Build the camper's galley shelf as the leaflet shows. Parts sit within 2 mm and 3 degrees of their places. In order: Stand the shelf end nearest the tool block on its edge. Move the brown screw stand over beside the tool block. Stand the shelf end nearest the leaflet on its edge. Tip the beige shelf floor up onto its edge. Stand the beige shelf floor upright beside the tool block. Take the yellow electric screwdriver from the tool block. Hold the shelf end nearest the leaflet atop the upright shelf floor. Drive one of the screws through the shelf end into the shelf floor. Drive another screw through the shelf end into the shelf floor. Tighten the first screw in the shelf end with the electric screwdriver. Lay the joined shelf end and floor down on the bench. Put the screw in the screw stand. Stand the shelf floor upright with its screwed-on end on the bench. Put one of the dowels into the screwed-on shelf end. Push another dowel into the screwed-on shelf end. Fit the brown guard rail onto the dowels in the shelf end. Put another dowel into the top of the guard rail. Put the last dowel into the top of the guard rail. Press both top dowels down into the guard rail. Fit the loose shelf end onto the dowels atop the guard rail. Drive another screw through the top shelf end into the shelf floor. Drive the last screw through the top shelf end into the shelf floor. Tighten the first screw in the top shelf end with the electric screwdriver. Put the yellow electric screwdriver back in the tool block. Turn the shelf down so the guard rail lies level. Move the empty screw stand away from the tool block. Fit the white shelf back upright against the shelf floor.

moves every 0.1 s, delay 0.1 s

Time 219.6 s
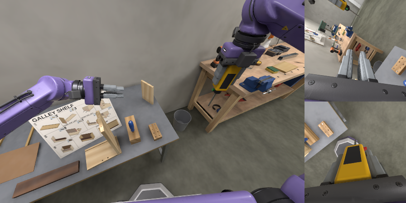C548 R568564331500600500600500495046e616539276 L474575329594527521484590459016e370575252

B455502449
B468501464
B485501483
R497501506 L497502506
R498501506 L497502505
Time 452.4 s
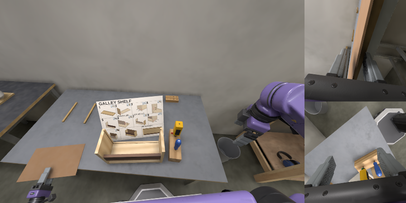C548 R593609302501600500451501413094e636586238 L349691285490500599500600500038e380612215

L500500500500500500462
hold
hold
hold
hold
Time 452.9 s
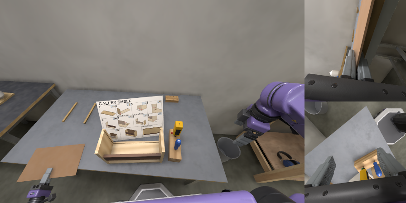C548 R593609302501600500451501413094e636586238 L349691285490500599500600500007e380612215

hold
R483505508500493504500 L499491500
R466509516500486507500 L499481500
R453513522501481510500 L499472500
R451514524501479511500 L500470503501501500500
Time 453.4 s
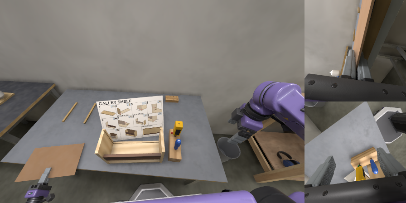C548 R586611305496600500459498409094e636585241 L349687285490501599500600499007e378609215

R450514523501479511500 L501464518505506501500
R450513523501479511500 L501458534509511503500
R450513523501479512500 L501453546512515505500
R450514524502479512500 L501451548512516506500
R450514523502479512500 L501449546512516506500e497495509
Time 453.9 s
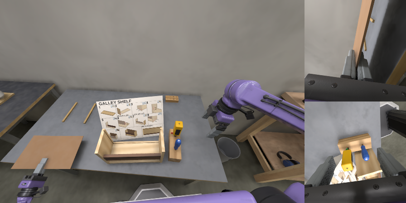C548 R565617315481598496490494401094e635571256 L349671296503491600497600509007e373599218

R450514522502479512500 L502447543511516507500e497496508
R450513522501479512500 L503445540510516508500e497495507
R450513522501480512500 L504443538509516509500e496491509
R449513522501480512500 L505442536508515510500
R452513521501481512500 L507442533508515511500
